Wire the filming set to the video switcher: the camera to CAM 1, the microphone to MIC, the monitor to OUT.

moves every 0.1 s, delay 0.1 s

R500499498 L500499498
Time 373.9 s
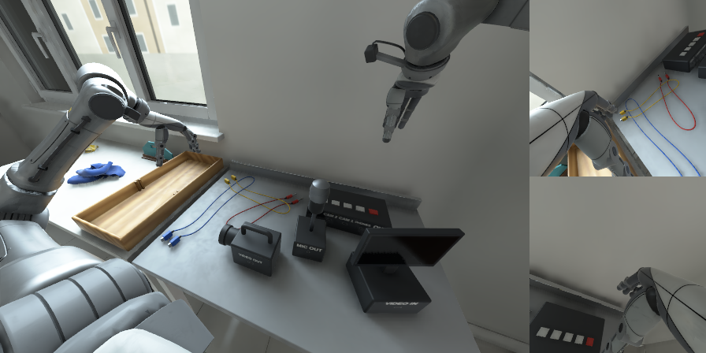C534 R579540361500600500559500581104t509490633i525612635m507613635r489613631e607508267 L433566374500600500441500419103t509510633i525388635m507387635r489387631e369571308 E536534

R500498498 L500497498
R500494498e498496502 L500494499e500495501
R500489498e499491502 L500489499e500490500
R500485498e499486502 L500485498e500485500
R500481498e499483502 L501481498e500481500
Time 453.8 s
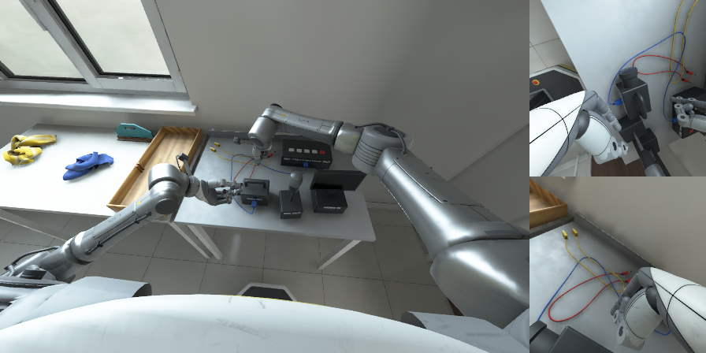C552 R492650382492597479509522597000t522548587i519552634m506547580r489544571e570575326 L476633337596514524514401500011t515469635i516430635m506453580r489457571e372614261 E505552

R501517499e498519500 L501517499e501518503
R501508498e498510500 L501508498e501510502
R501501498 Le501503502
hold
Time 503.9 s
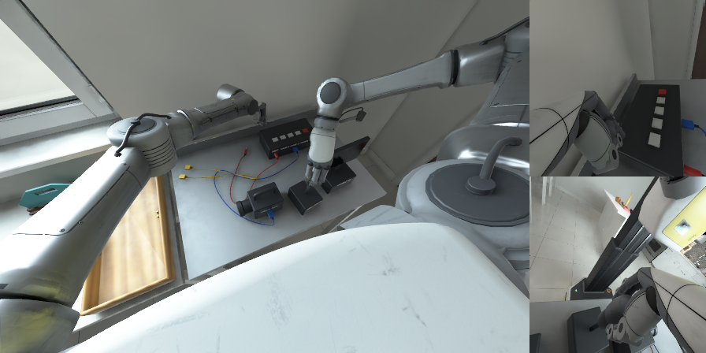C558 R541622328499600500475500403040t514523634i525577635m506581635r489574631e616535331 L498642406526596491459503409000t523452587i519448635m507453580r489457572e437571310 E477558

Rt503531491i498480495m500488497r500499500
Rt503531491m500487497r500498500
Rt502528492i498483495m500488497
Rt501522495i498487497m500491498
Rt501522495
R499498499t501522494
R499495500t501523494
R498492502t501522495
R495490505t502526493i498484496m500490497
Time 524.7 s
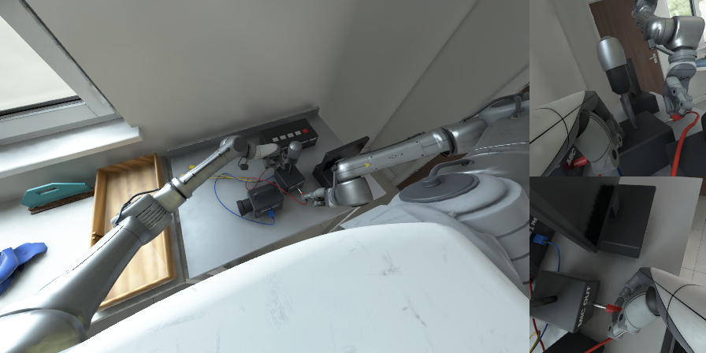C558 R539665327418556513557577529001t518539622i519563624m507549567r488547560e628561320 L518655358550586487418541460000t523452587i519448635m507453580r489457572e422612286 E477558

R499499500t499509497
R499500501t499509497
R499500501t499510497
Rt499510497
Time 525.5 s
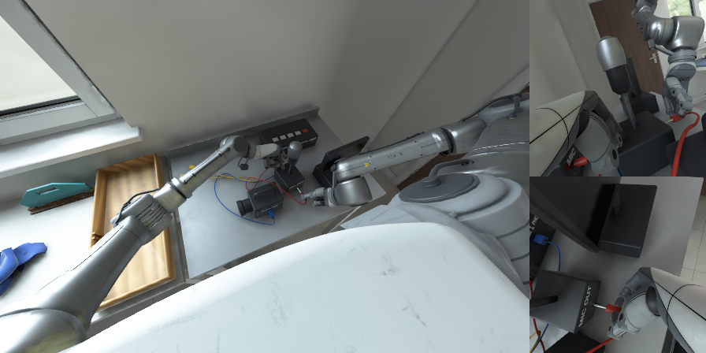C558 R539665327418556513557577529001t518539622i519563624m507549567r488547560e628562320 L518655358549586487418541460000t523452587i519449634m507453580r489457572e422612286 E477558

R499502503497498499500t499509497
R498501503t499509497 Li499500500
R498499503t499510497
R498500503t499510497
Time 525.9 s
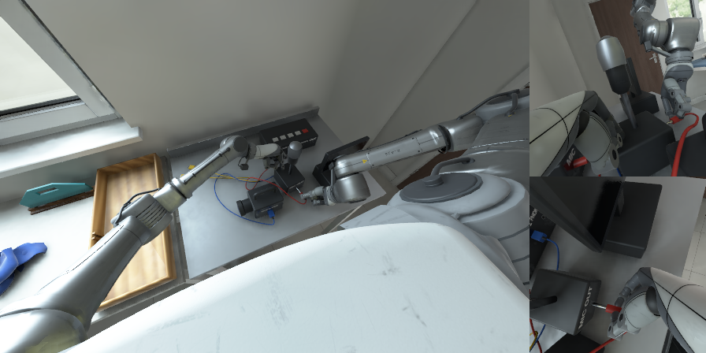C558 R538666328419557510558577529001t518538622i519563624m507549567r488547560e627561321 L518655358549586487418541460000t522452587i519449634m507453580r489457572e422612286 E477558

R498500503t499509497 Li499499500
R498500504t499509496 Li499497501
R498499503t499509496
Rt499509497
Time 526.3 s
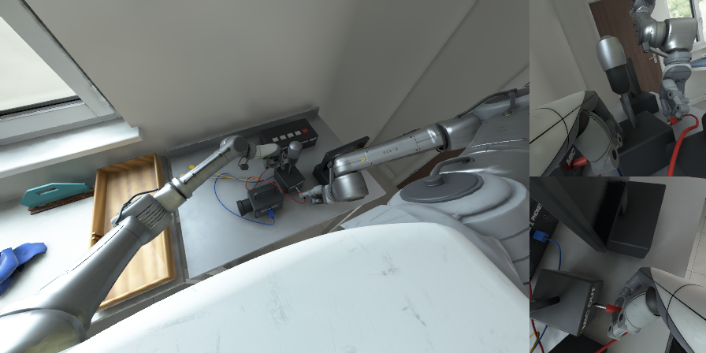C558 R538666329419558510558577528001t518539622i519563624m507549567r488547560e626561322 L518655358549586487418541460000t522452587i519449634m507453580r489457572e422612286 E477558

Rt499509497
R500500500t499509497
Rt499509497
R499500502t499509497
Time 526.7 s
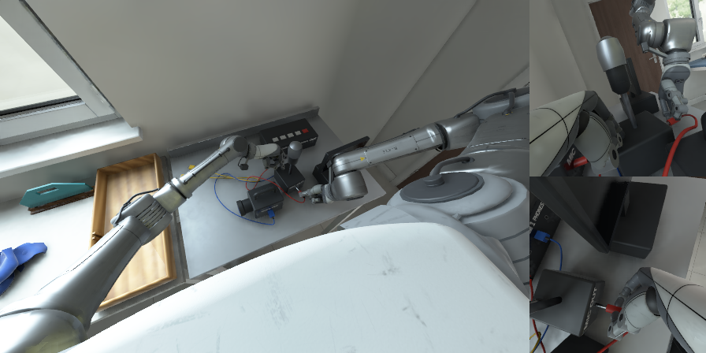C558 R537666330419558510558577528001t518539622i519563624m507549567r488547560e626561322 L518655358549586487418541460000t522452587i519448635m507453580r489457572e422612286 E477558

R497500505t499509497
R495500508t499509497
R495500509t499509497
R494500511t500512496i502489494m500500501
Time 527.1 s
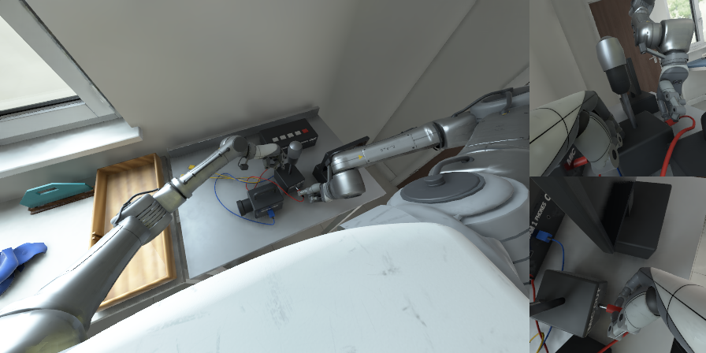C558 R536666332419558509558577528001t518538622i519563624m507549567r488547560e625561323 L518655358549586487418541460000t522452587i519448635m507453580r489457572e422612287 E477558

R494500510t499514495i502487493
R494500511t500516494i503485492
R494500511t500518493i503483491
R493500511t500520492i502482490
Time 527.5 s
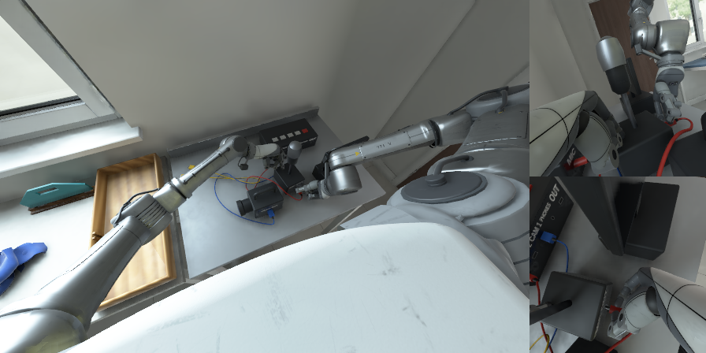C558 R534666335419558509558577528000t518539622i522562623m507549568r488547560e624562325 L517655358549586487418541459000t522452587i519448635m507453580r489457572e422612287 E477558

R492501510t501521491i501481489
R493501509t501521491
R494501508t502521491
Rt502521491 Li499498500
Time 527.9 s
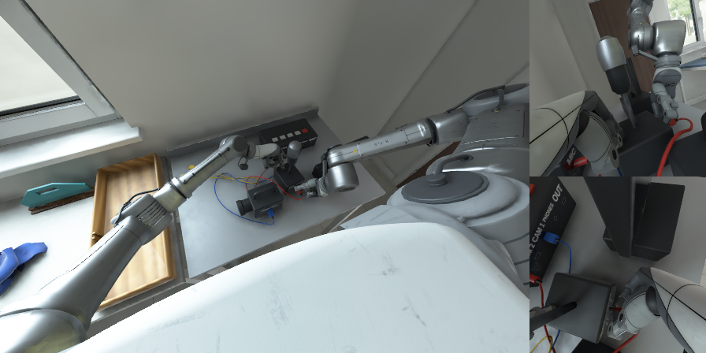C558 R533666337419558509558577528000t518539622i519562622m507549568r488547560e623562326 L517655359549586487418541459000t522452587i519448635m507453580r489457572e422612287 E477558

Rt502521491
Rt502521491 Li499497501
Rt502521491 Li499498500
R497500502t501511496i502490495 Li499497500
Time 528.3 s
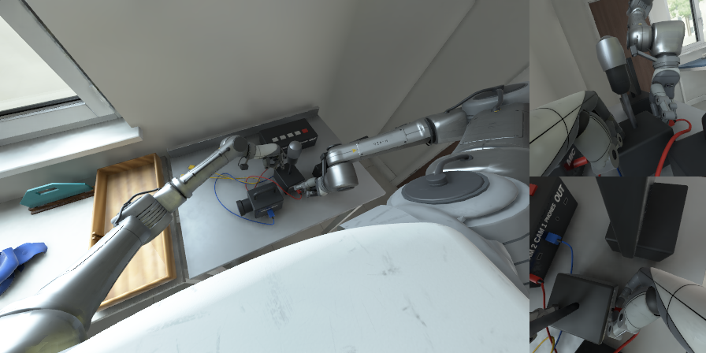C558 R533666338419558509558577528000t518539622i519562622m507549568r488547560e622562327 L517655358549586487418541459000t522452587i519449634m507453580r489457572e422612287 E477558

R500499500t500499500i500499500
R501499499i500501500 Li498493502
Rt500499500 Li499499501
R500500497t500499500i500501500
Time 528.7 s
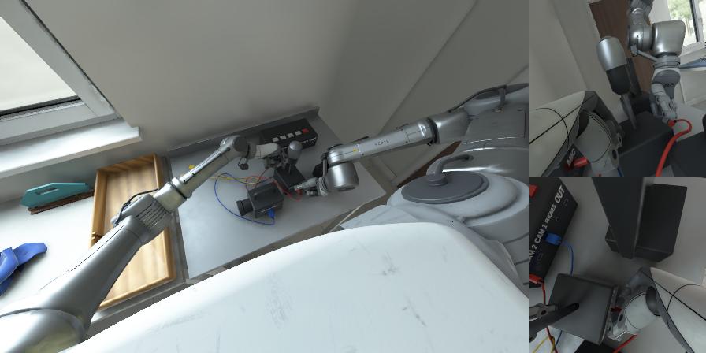C558 R534665337419557510558577528002t518538622i519563623m507549568r488547560e623562326 L518655358549586487418541460000t523452587i518447634m507453580r489457572e422612286 E477558

R502501494t500498500i500501500
R504501491t499496500i499504500 Li499500500
R505501490i499504500
R505501490 Li499500500
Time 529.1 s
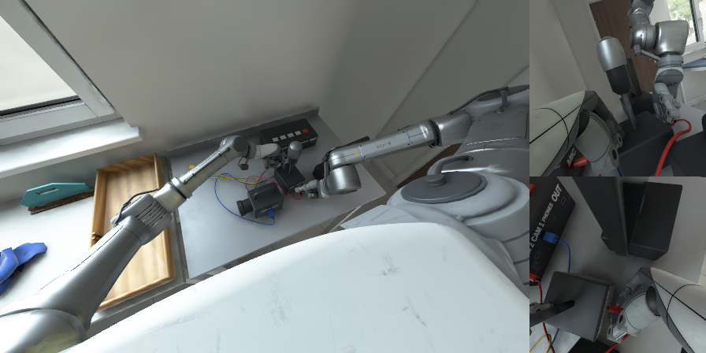C558 R535666334419557509558577528007t517535622i518566623m507549568r488547560e624562325 L518655358550586487418541460000t523452587i518448634m507453580r489457572e422612286 E477558

R504502491m500499505r500498504 Li499498501
R503501492t500499500i500501500m500498508r501497507 Li499499501
Ri500501501m500498508r501497507 Li500499500
R501500499t500499501m500500506r500499506 Li500501500
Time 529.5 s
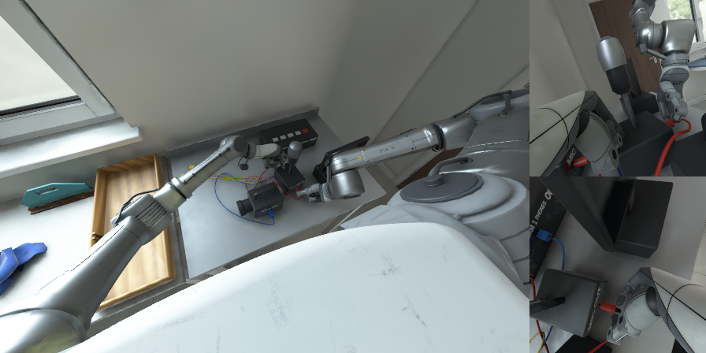C558 R536666331419557509558577528008t517533622i518569623m507547574r489544565e625562323 L518655358549586487418541460000t523452587i518448635m507453580r489457572e422612286 E477558

Rm500500504r500500504 Li500502499
Rt500503500i500497500m500500503r500500503 Li500501500
Rt501505500i500495500 Li500502499
Rt501505500i501495500
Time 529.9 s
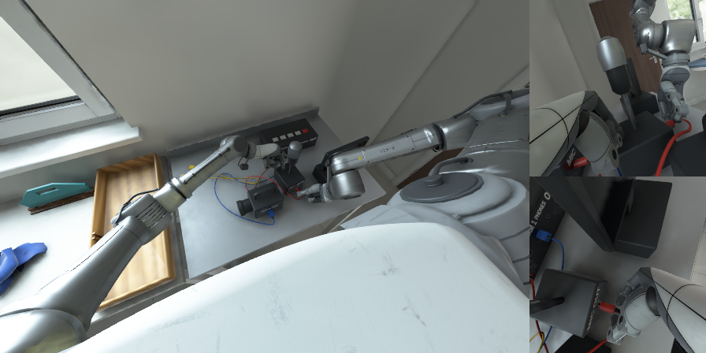C558 R536666331419557509558577528007t517534622i518568624m507547580r489544571e626562323 L518655358550586487418541460000t523452587i519449634m507453580r489457572e422612286 E477558

Rt501505500i501495500 Li500501500
Rt501505500i501495500 Li500499500
Rt501505500i500495500
Rt500501499i500498499 Li499500500
